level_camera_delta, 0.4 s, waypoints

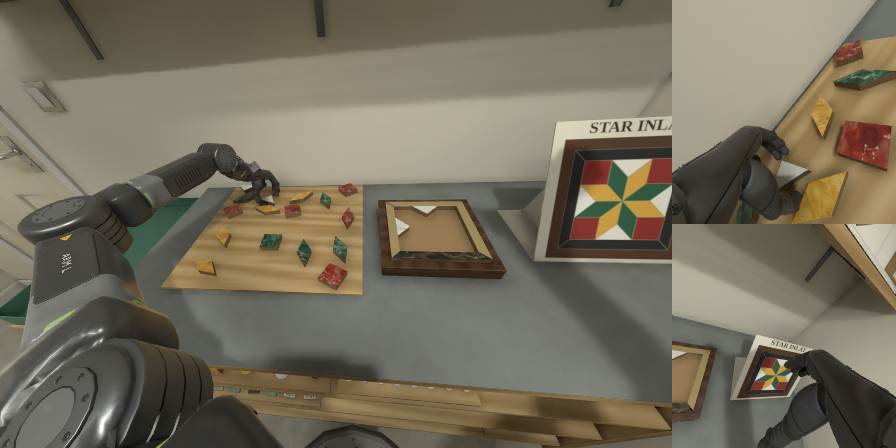R 409 61 278, 0 100 -1, 58 0 81, 96, tips 15 -12 123, 21 106 124, 4 106 125, -13 107 122, -28 104 102. L -266 424 632, 0 100 0, -43 0 -90, 53, tips 15 -13 124, 23 -80 125, 6 -81 125, -10 -40 66, -22 -39 59. Base. Head 36 35. Camera 1290, -5 66 75, 100 8 0

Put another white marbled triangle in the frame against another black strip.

R500500500 L500500500500500500473t500485500i500514500m500515500r500500500l500500500 B500500500
